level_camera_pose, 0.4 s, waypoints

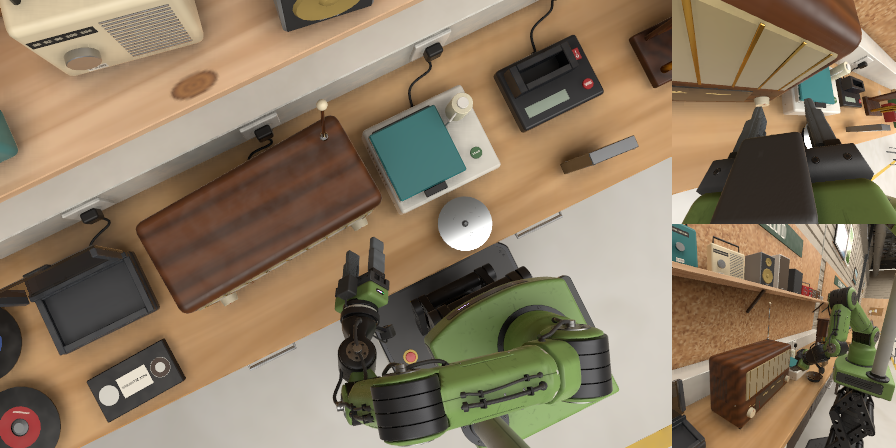R 62 1105 -5, 9 57 81, 66 -65 38, 56. Camera 1289, 1 100 4, 100 -1 0
R516776249509557581566435538056

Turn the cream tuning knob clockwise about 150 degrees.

R514801252522554581559426534056
